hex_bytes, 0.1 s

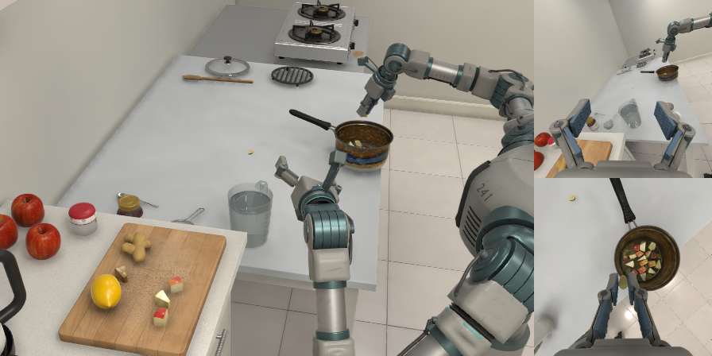R 327 840 1702, -27 90 33, 76 -1 65, 15. L 97 651 1042, -12 7 99, 91 41 8, 96. Base. Camera 1828, 2 54 84, 100 -3 0

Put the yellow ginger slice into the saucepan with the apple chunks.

84D8C58CE7FF80180BDEB800800800800800800000800800800
